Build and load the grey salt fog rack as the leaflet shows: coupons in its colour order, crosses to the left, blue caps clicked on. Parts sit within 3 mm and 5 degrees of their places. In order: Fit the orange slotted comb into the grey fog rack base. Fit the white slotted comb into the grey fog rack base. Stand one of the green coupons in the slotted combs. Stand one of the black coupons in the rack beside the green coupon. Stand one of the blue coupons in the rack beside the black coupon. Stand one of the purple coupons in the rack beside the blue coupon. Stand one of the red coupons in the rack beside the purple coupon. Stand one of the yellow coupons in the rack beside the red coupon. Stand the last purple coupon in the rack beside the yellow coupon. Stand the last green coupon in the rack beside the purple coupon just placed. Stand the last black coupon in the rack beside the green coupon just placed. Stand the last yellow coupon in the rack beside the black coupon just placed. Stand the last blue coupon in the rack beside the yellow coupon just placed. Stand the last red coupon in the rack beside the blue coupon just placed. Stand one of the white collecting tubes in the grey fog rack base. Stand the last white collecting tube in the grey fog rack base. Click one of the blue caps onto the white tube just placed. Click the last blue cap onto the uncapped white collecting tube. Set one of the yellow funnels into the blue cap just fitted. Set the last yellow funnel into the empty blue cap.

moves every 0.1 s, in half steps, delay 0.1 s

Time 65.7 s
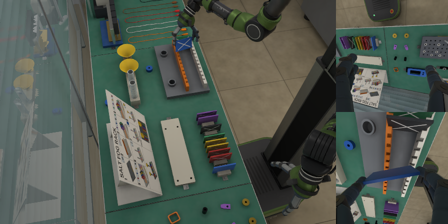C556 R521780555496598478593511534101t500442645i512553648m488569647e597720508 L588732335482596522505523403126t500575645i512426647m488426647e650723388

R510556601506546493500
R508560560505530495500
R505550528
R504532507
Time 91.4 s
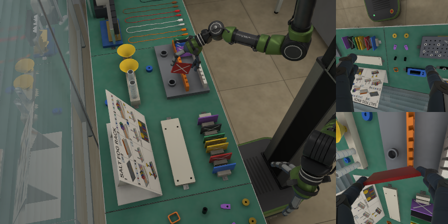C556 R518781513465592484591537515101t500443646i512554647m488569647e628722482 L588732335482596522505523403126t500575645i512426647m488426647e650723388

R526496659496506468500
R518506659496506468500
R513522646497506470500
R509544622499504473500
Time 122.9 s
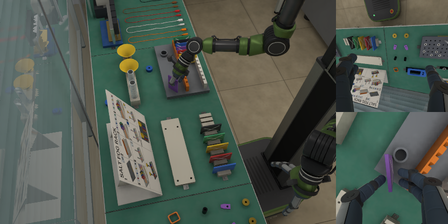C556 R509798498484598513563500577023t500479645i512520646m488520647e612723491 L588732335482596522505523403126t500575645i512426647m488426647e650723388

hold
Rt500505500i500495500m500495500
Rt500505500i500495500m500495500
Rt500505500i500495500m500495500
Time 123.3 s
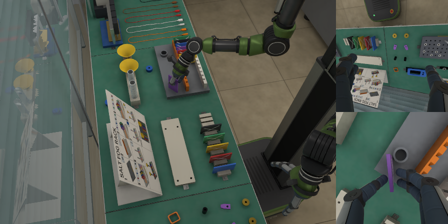C556 R509798498484598513563500577015t500484645i512515647m488516647e612723491 L588732335482596522505523403126t500575645i512426647m488426647e650723388

Rt500505500i500495500m500495500
Rt500505500i500495500m500495500
Rt500505500i500495500m500495500
Rt500501500i500499500m500499500
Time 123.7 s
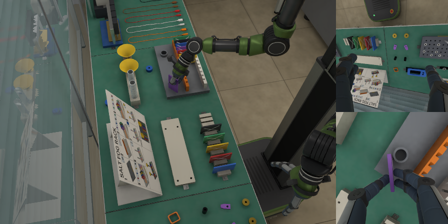C556 R509798498484598513563500577003t500489646i512510647m488510647e612723491 L588732335482596522505523403126t500575645i512426647m488426647e650723388

Rt500511494i500492496m500491496
Rt500522487i500483491m500483491
Rt500530480i500476486m500475486
hold
Rt500527483i500476487
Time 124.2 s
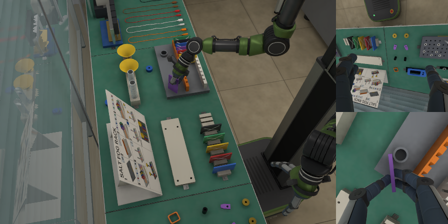C556 R509798498484598513563500577000t500492644i512509646m488509646e612723491 L588732335482596522505523403126t500575645i512426647m488426647e650723388

hold
hold
R502476500
R502454500
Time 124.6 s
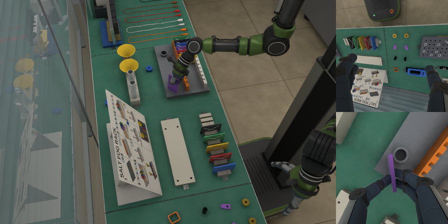C556 R509798498484598513563500577000t500492644i512509646m488509646e612723491 L588732335482596522505523403126t500575645i512426647m488426647e650723388

R501432502496502501500
R505420505489508501500
R513422514475522502500
R523432524461536500500
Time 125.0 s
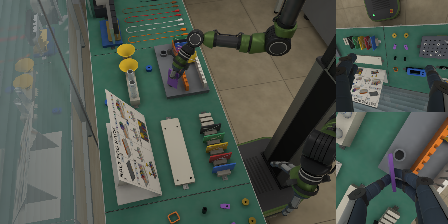C556 R509787498483598510565504576000t500492644i512509646m488509646e614723490 L588732335482596522505523403126t500575645i512426647m488426647e650723388

R531450534451546500500
R532466539445550499500
R533480539443550498500
R530488536445550499500
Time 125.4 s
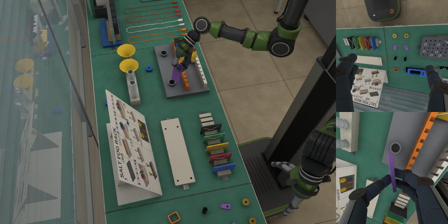C556 R514779503483597485583523551000t500492644i512509646m488509646e618723489 L588732335482596522505523403126t500575645i512426647m488426647e650723388

R531492534444552500500
R531496533444552500500
R533498533444552500500
R533500533444550500500
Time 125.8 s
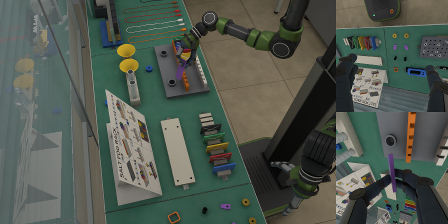C556 R518777508474588459593534514000t500492644i512509646m488509646e620723487 L588732335482596522505523403126t500575645i512426647m488426647e650723388

R533502533444550500500
R533504533444550500500
R533504533444550500500
R533504531444550502500
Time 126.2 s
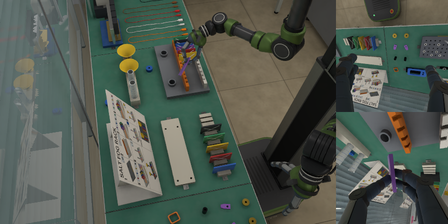C556 R523777514459570442591532474000t500492644i512509646m488509646e622723483 L588732335482596522505523403126t500575645i512426647m488426647e650723388

R534506529444550502500
R534508529443550504500
R534508529443550504500
R532512529443550504500t500526484i500475486m500475486
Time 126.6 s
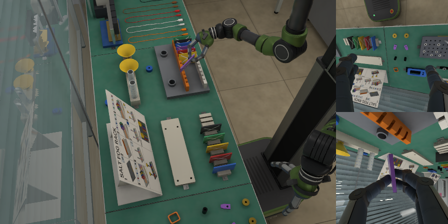C556 R528778519439548437577518439000t500492644i512509646m488509646e623722479 L588732335482596522505523403126t500575645i512426647m488426647e650723388

R532514529443550504500
R532518529443550506500
R534524527443550506500
R534532527443548506500
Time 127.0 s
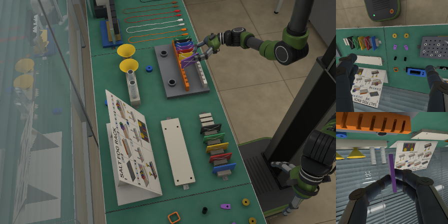C556 R533780524420525446555494417000t500492644i512509646m488509646e623722475 L588732335482596522505523403126t500575645i512426647m488426647e650723388

R531542524450544502500
R524550518457536500500
R516550512471524499500
R507542506484512498500
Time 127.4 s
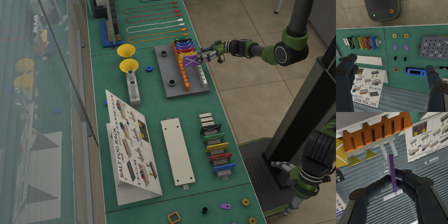C556 R538787528408510462533469411000t500492644i512509646m488509646e622721473 L588732335482596522505523403126t500575645i512426647m488426647e650723388

R503528503
R502514500498502500500
hold
hold
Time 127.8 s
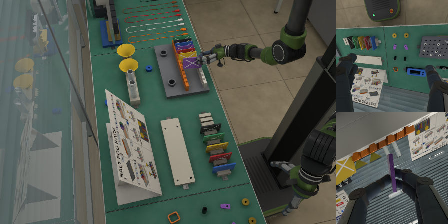C556 R538792529407508465530465411000t500492644i512509646m488509646e621722475 L588732335482596522505523403126t500575645i512426647m488426647e650723388

hold
R501512494500498502500
R502526490497496503500
R502528490
R501520494
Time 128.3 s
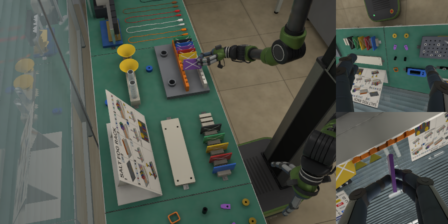C556 R538794528407507465531465412000t500492644i512509646m488509646e620722477 L588732335482596522505523403126t500575645i512426647m488426647e650723388

R503514495t500525485m500474485
R505512497
R509510498
R511510499
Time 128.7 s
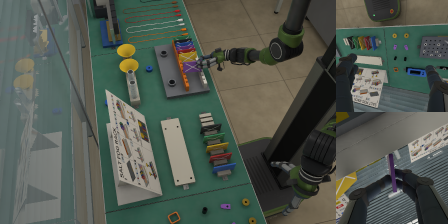C556 R538797527407506464532464412000t500492644i512509646m488509646e619723479 L588732335482596522505523403126t500575645i512426647m488426647e650723388

R509512496
R505514495
hold
hold
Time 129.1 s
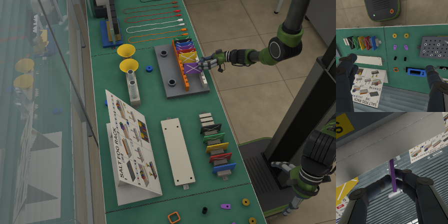C556 R540799526407506464532464412000t500492644i512509646m488509646e618723481 L588732335482596522505523403126t500575645i512426647m488426647e650723388

hold
R502500500
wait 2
R501506496501498494500
R500512494503496488500
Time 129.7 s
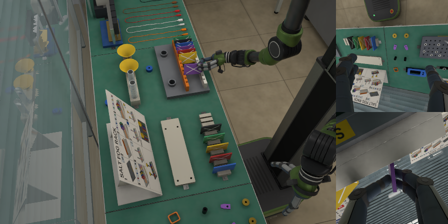C556 R540800526407507464532464412000t500492644i512509646m488509646e618723481 L588732335482596522505523403126t500575645i512426647m488426647e650723388

R498512493503494486500
R497510495503494486500
R497506497503496488500
R497504497503496488500
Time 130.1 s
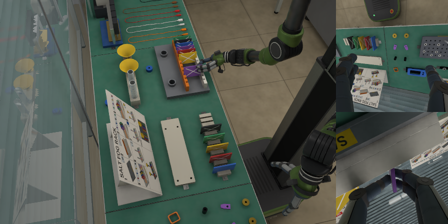C556 R539803525409515461532464412000t500492644i512509646m488509646e619723480 L588732335482596522505523403126t500575645i512426647m488426647e650723388

hold
hold
hold
R502500500
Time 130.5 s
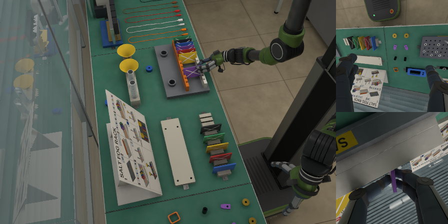C556 R538803524410519460531463412000t500492644i512509646m488509646e620723479 L588732335482596522505523403126t500575645i512426647m488426647e650723388

hold
Rt500524486i500474485
Rt500513494i500486494m500486494
Rt500501500i500500501m500499500
Rt500499500i500502500m500501500
Rt500498500i500503500m500503500
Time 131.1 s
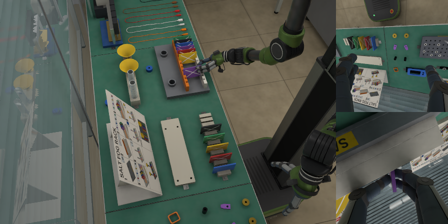C556 R538803525410519460531463412002t500491645i512510647m488510647e620723479 L588732335482596522505523403126t500575645i512426647m488426647e650723388

Rt500497499i500503499m500503499
Rt500494500i500505500m500506500
Rt500494501m500505500
hold
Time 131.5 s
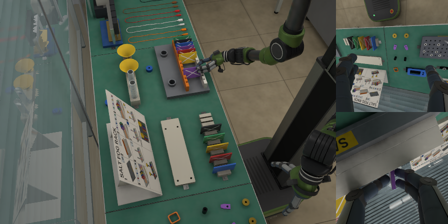C556 R538803525410519460531463412011t500486645i512514647m488514647e620723479 L588732335482596522505523403126t500575645i512426647m488426647e650723388

hold
Rt500499500
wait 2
R501488504t500492500i500508500m500508500
R500478508t500483500i500517500m500516500
R499464512t500477500i500524500m500523500
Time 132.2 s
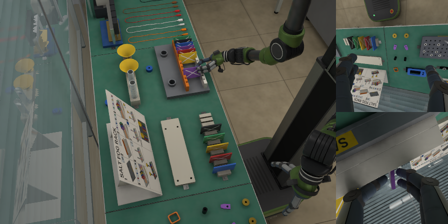C556 R538803525410519460531463412019t500481645i512518647m488518647e620722479 L588732335482596522505523403126t500575645i512426647m488426647e650723388

R498454516t500474500i500527500m500526500
R498448518t500473500i500527500m500527500
R498450518504498501500t500473500i500527499m500528499
R499458514514490501500t500481499i500519499m500520499
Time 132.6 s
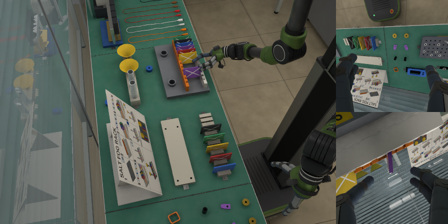C556 R538796527410519460531463412079t500451646i512548648m488547648e621722475 L588732335482596522505523403126t500575645i512426647m488426647e650723388

R498466508525480500500i500511499
R497468503532474498500
R497470503534468496500
R496472501534466494500t500499500
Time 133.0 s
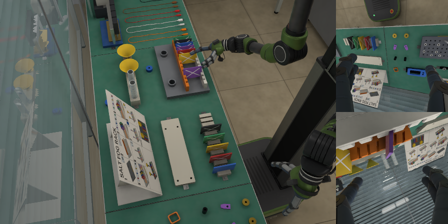C556 R537789529414525455539474412116t500433645i512566647m488566647e622722474 L588732335482596522505523403126t500575645i512426647m488426647e650723388

R494474500535464492500
R492478498535464490500
R490480498535464490500
R489484495533464490500
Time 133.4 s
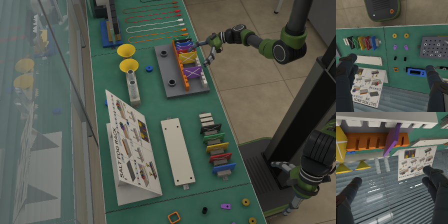C556 R536785528427539445556490418118t500432645i512567647m488567647e621722476 L588732335482596522505523403126t500575645i512426647m488426647e650723388

R487486493533464490500
R488492491533464490500
R488496491533464490500
R488500491533464490500
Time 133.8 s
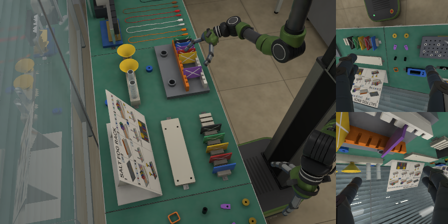C556 R535783527442555440573501431118t500432645i512567647m488567647e621722479 L588732335482596522505523403126t500575645i512426647m488426647e650723388

R487502493534464488500
R491506494532466487500
R493508494534466488500
R493510494534466488500
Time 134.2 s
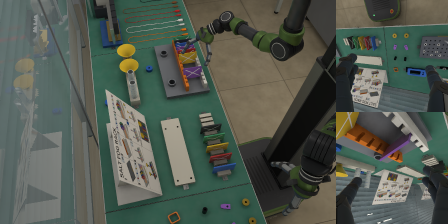C556 R533784525460571442586508449118t500432645i512567647m488567647e620723482 L588732335482596522505523403126t500575645i512426647m488426647e650723388

R493512494534464488500
R495514495534464486500
R497516497534466486500
R497516497534466488500
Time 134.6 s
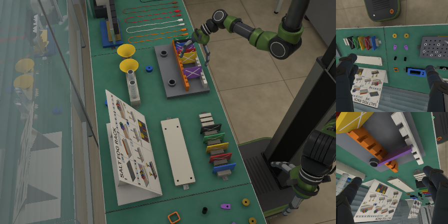C556 R532787525477585452595509471118t500432645i512567647m488567647e619723485 L588732335482596522505523403126t500575645i512426647m488426647e650723388

R497518497532466487500
R497520495532464487500
R499522496532466487500
R499522496530470489500
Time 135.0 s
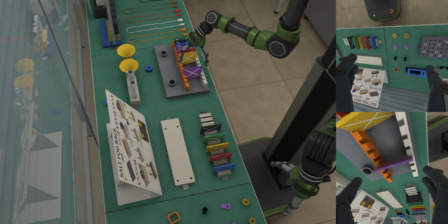C556 R531791524493594467600505493118t500432645i512567647m488567647e618723487 L588732335482596522505523403126t500575645i512426647m488426647e650723388

R499522498525476492500
R501522496516482494500
R503524495
R504528491504496499500
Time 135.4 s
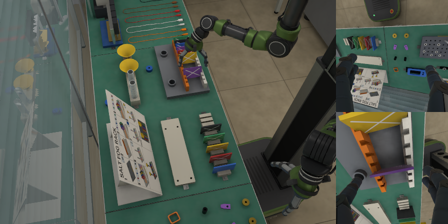C556 R531795524503598481600499509118t500432645i512567647m488567647e617723488 L588732335482596522505523403126t500575645i512426647m488426647e650723388

R505528489
R505528489
R504524491
R503516495
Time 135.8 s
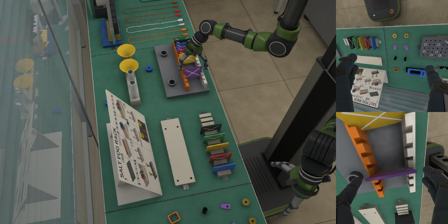C556 R531800522504599483599498511118t500432645i512567647m488567647e617723488 L588732335482596522505523403126t500575645i512426647m488426647e650723388

hold
hold
hold
Rt500511500i500492500m500502500
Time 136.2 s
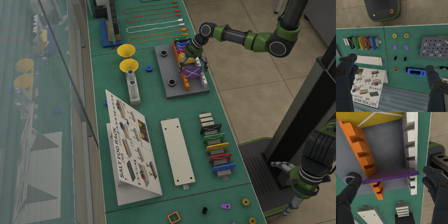C556 R532802522504599483599498511118t500432645i512567647m488567647e617723488 L588732335482596522505523403126t500575645i512426647m488426647e650723388

Ri500483502
Rt500509500i500483502
Rt500504500i500485500
Rt500504501i500485500
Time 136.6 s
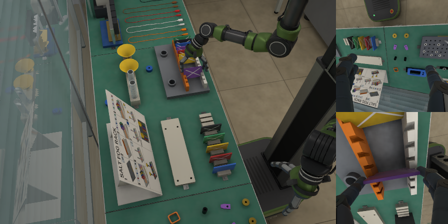C556 R532802522504599483599498511103t500441645i512554648m488569647e617723488 L588732335482596522505523403126t500575645i512426647m488426647e650723388

Rt500506501i500481500
Rt500509501i500477499
Rt500512501
Rt500515502
Rt500518502
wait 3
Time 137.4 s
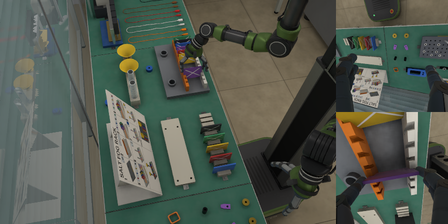C556 R531802522504599483599498511102t500442645i512552647m488569647e617723488 L588732335482596522505523403126t500575645i512426647m488426647e650723388

R502478507
R500456516498500501500
R498428524
R495414536499500506500
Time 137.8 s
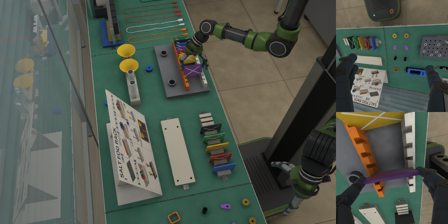C556 R531798523503598483599499510102t500442646i512553647m488569647e617723488 L588732335482596522505523403126t500575645i512426647m488426647e650723388

R490414565500502508500
R486432596503504513500
R484476603505504512500
R486520589506504508500
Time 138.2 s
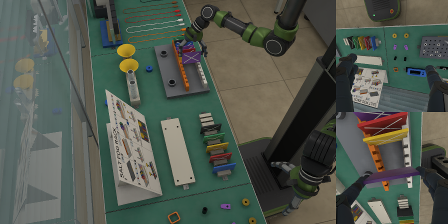C556 R529785535497599483599504509101t500442646i512553647m488569647e615723490 L588733335482596522505523403126t500575645i512426647m488426647e650723388

R492544558
R497546528
R500528508
hold
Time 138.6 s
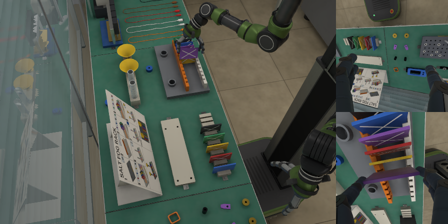C556 R527791545495599485600506508101t500442646i512553647m488569647e609723495 L588732336482596522505523403126t500575645i512426647m488426647e650723388

R502502499
hold
hold
hold
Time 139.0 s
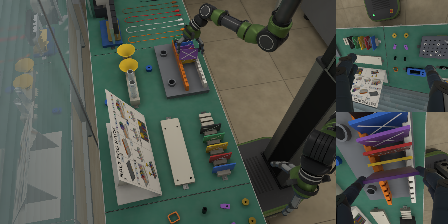C556 R527792545495599486599506508101t500442646i512553647m488569647e609723495 L588732335482596522505523403126t500575645i512426647m488426647e650723388

R502502499498502501500
R503506497496502501500
R505510495
R507512496
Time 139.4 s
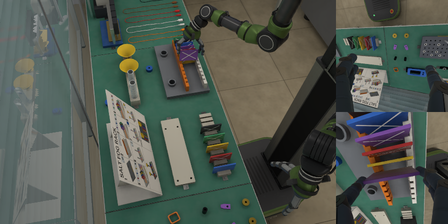C556 R527793544495599484600507507101t500442646i512553647m488569647e609723495 L588732335482596522505523403126t500575645i512426647m488426647e650723388

R509510496
R511510497
R509510496
R506514493500500498500
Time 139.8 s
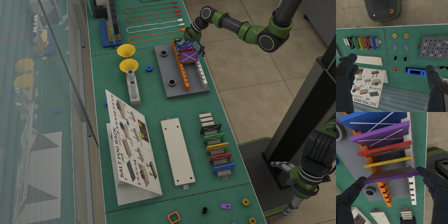C556 R528795544495599484600507507101t500442646i512553647m488569647e609723495 L588732335482596522505523403126t500575645i512426647m488426647e650723388

R500518492501498494500
R499522489500496490500
R497522489501496488500
R496520491502496490500
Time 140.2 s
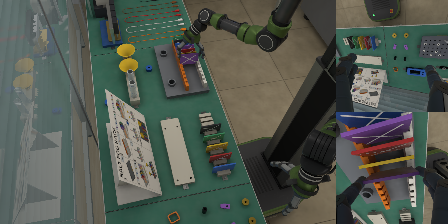C556 R528799542499599484600503508102t500442646i512553647m488569647e608723496 L588732335482596522505523403126t500575645i512426647m488426647e650723388

R498514493502496492500
R501508496501498496500
hold
R502500499
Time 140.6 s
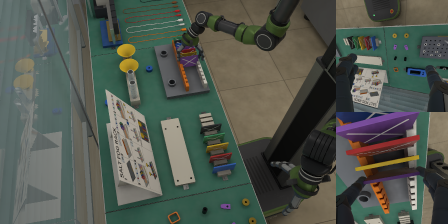C556 R528802541503599485599498510101t500442646i512553647m488569647e606723497 L588732335482596522505523403126t500575645i512426647m488426647e650723388

hold
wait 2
Rt500491500i500508500
Rt500488500i500511500
Rt500488499i500512499
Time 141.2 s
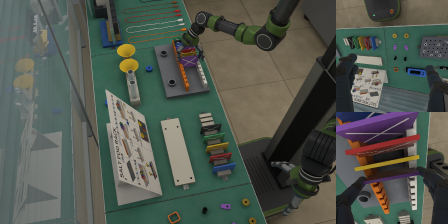C556 R528802541503599485599498510103t500441646i512554648m488569647e606723497 L588732335482596522505523403126t500575645i512426647m488426647e650723388

Rt500492499i500512498
R502500500t500500499i500505499
Rt500503500i500501500
hold
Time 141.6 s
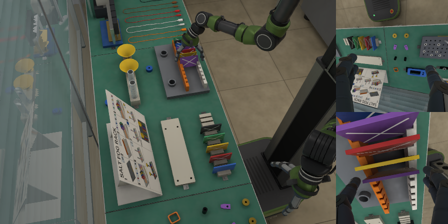C556 R528802541503599485599498510122t500429645i512567646m488569647e606723497 L588732335482596522505523403126t500575645i512426647m488426647e650723388

R502498500
Rt500501500i500499500
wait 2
R500480506t500499500i500501500m500498500
R500458510
R497432503500498506500
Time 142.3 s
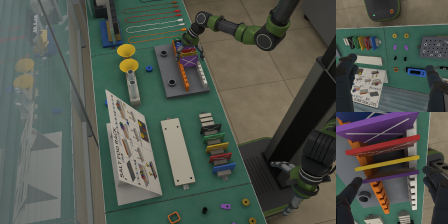C556 R528801541503599485599498510117t500433645i512566647m488568647e606723497 L588732335482596522505523403126t500575645i512426647m488426647e650723388

R494422482503496513500
R493432436505494522500
R492452391505492528500
R489474361506490533500
